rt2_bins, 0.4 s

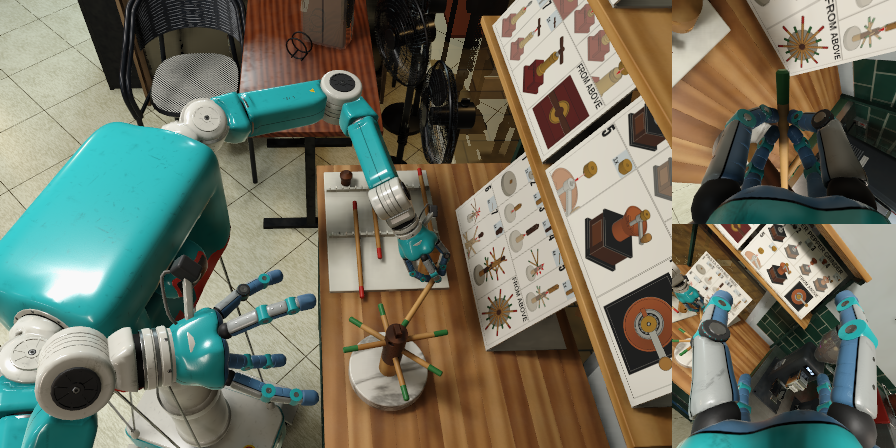R 422 -203 1489, 78 58 -24, 58 -81 -8, 126, tips 0 -73 123, 72 0 123, 0 72 123, -72 0 123. L 571 240 1027, 60 -15 -79, 72 52 45, 13, tips 0 13 123, 14 0 122, 0 -14 122, -13 0 122. Base. Camera 543 -461 2054, -17 59 -79, 95 31 2

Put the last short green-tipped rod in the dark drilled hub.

0 128 128 128 128 128 128 0 128 128 128 128 128 128 128 128 128 128 128 128 126 121 128 128 128 128 255 129 129 129 128 128 128 128 128 128 128 128 128 128 128 128
